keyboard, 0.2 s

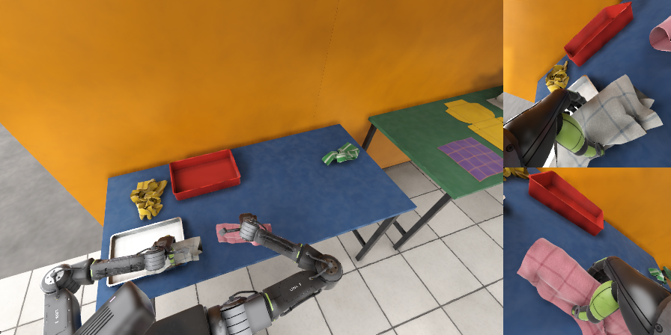R -48 1014 523, -1 100 0, -10 -1 99, 47, tips 18 8 124, 21 74 125, 4 66 127, -12 67 121, -28 68 109. L -363 1031 428, 1 100 0, 24 0 -97, 80, tips 16 3 124, 21 -93 125, 3 -92 125, -13 -90 121, -28 -89 109. Base. Camera 1909, -1 74 67, 100 2 0

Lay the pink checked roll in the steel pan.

R> x15 L> x15 B 1 8 -0.2
